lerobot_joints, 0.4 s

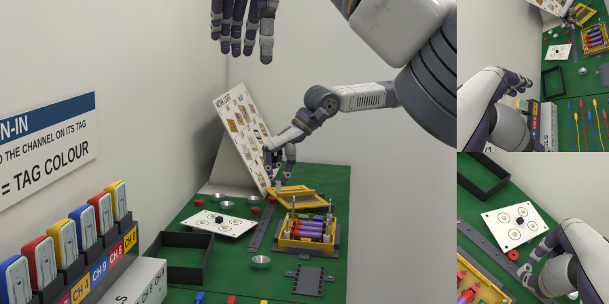R joints 6 63 -25 117 48 -50 27, 467 -290 123, -3 13 -99, 97 24 1, 2, tips 15 34 125, 16 58 126, 7 45 64, -10 42 58, -21 41 52. L joints 76 68 -41 111 112 -91 -17, 440 270 479, 0 0 -100, -42 91 0, 96, tips 15 12 123, 21 -106 124, 4 -106 125, -13 -107 122, -28 -104 102. Torso joints 763. Base. Camera 307 1038 538, 20 -95 -25, -98 -22 2
{"right_j1.pos": 5.7, "right_j2.pos": 62.8, "right_j3.pos": -25.4, "right_j4.pos": 116.6, "right_j5.pos": 48.3, "right_j6.pos": -49.8, "right_j7.pos": 27.2, "right_grip.pos": 2, "right_thumb_x.pos": 14.9, "right_thumb_y.pos": 34.1, "right_thumb_z.pos": 124.6, "right_index_x.pos": 15.8, "right_index_y.pos": 57.6, "right_index_z.pos": 126.0, "right_middle_x.pos": 6.7, "right_middle_y.pos": 44.9, "right_middle_z.pos": 64.3, "right_ring_x.pos": -10.3, "right_ring_y.pos": 41.7, "right_ring_z.pos": 57.6, "right_little_x.pos": -21.4, "right_little_y.pos": 40.9, "right_little_z.pos": 52.2, "left_j1.pos": 76.2, "left_j2.pos": 67.9, "left_j3.pos": -40.8, "left_j4.pos": 111.0, "left_j5.pos": 111.6, "left_j6.pos": -90.5, "left_j7.pos": -17.1, "left_grip.pos": 100, "left_thumb_x.pos": 15.0, "left_thumb_y.pos": 12.0, "left_thumb_z.pos": 123.1, "left_index_x.pos": 21.1, "left_index_y.pos": -105.7, "left_index_z.pos": 124.2, "left_middle_x.pos": 4.0, "left_middle_y.pos": -106.2, "left_middle_z.pos": 125.3, "left_ring_x.pos": -12.5, "left_ring_y.pos": -106.9, "left_ring_z.pos": 121.5, "left_little_x.pos": -28.1, "left_little_y.pos": -104.4, "left_little_z.pos": 102.2, "t1.pos": 762.6, "forward.pos": 0.0, "left.pos": 0.0, "turn_left.pos": 0.0}

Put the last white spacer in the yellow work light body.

{"right_j1.pos": -2.1, "right_j2.pos": 71.7, "right_j3.pos": -23.7, "right_j4.pos": 120.3, "right_j5.pos": 54.9, "right_j6.pos": -41.1, "right_j7.pos": 22.5, "right_grip.pos": 0, "right_thumb_x.pos": 15.9, "right_thumb_y.pos": 42.2, "right_thumb_z.pos": 122.5, "right_index_x.pos": 16.9, "right_index_y.pos": 49.7, "right_index_z.pos": 123.6, "right_middle_x.pos": 6.7, "right_middle_y.pos": 44.7, "right_middle_z.pos": 64.7, "right_ring_x.pos": -10.5, "right_ring_y.pos": 41.9, "right_ring_z.pos": 57.4, "right_little_x.pos": -21.0, "right_little_y.pos": 40.9, "right_little_z.pos": 52.0, "left_j1.pos": 76.3, "left_j2.pos": 67.8, "left_j3.pos": -40.9, "left_j4.pos": 111.0, "left_j5.pos": 111.5, "left_j6.pos": -90.6, "left_j7.pos": -17.0, "left_grip.pos": 100, "left_thumb_x.pos": 15.0, "left_thumb_y.pos": 12.0, "left_thumb_z.pos": 123.1, "left_index_x.pos": 21.1, "left_index_y.pos": -105.6, "left_index_z.pos": 124.2, "left_middle_x.pos": 4.0, "left_middle_y.pos": -106.2, "left_middle_z.pos": 125.3, "left_ring_x.pos": -12.6, "left_ring_y.pos": -106.9, "left_ring_z.pos": 121.5, "left_little_x.pos": -28.2, "left_little_y.pos": -104.4, "left_little_z.pos": 102.2, "t1.pos": 762.5, "forward.pos": 0.0, "left.pos": 0.1, "turn_left.pos": 0.0}
